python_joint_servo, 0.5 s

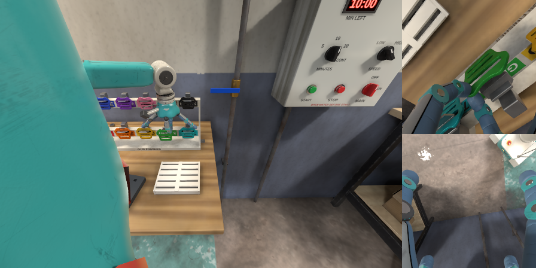R joints 86 42 -48 71 85 -115 -44, 537 -218 520, 0 0 -100, 0 100 0, 126, tips 0 -73 123, 72 0 123, 0 72 123, -72 0 123. L joints -6 57 -5 97 52 -83 -27, 312 548 128, 2 7 -100, -82 57 2, 126, tips 0 101 103, 6 0 123, 0 -98 106, -6 0 123. Torso joints 663. Base. Head 55 35. Camera 126 72 455, 47 67 -57, 82 -57 0
right.servo_j([1.509, 0.739, -0.836, 1.234, 1.491, -2.008, -0.776])
right.gripper.move(0.126)
right.move_thumb(0.000, -0.073, 0.123)
right.move_index(0.072, 0.000, 0.123)
right.move_middle(0.000, 0.072, 0.123)
right.move_ring(-0.072, 0.000, 0.123)
left.servo_j([-0.107, 0.995, -0.085, 1.696, 0.902, -1.453, -0.476])
left.gripper.move(0.126)
left.move_thumb(0.000, 0.101, 0.103)
left.move_index(0.006, 0.000, 0.123)
left.move_middle(0.000, -0.098, 0.106)
left.move_ring(-0.006, 0.000, 0.123)
torso.move(0.663)
base.move(0.000, 0.000, 0.000)
head.move(0.958, 0.609)

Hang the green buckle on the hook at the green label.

left.servo_j([-0.059, 0.994, -0.097, 1.599, 0.907, -1.426, -0.535])
left.move_index(-0.010, 0.000, 0.112)
left.move_middle(0.000, -0.100, 0.105)
left.move_ring(0.011, 0.000, 0.111)
